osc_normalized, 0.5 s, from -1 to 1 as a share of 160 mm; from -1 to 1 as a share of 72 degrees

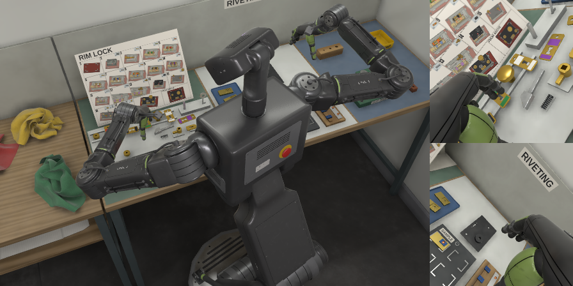R 301 -490 1102, 1 0 -100, 100 -1 1, 96, tips 15 -12 123, 21 106 124, 4 106 125, -13 107 122, -28 104 102. L 508 113 885, 0 -3 -100, -75 66 -2, 80, tips 15 1 124, 24 -94 125, 6 -94 125, -10 -40 66, -21 -39 59. Base. Camera -610 575 2169, 53 -37 -76, -60 -80 -2

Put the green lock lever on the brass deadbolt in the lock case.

[0.003, -0.004, -0.003, 0.000, 0.000, 0.000, -1.00, 0.000, 0.000, 0.000, 0.000, 0.000, 0.000, 0.000, 0.000, 0.000, 0.000, 0.000, 0.000, 0.000, 0.000, 0.000, 0.435, -0.194, -0.091, 0.002, 0.000, 0.338, -0.66, 0.000, 0.000, 0.000, 0.000, 0.000, 0.000, 0.000, 0.000, 0.000, 0.000, 0.000, 0.000, 0.000, 0.000, 0.000, 0.000, 0.000, 0.000]
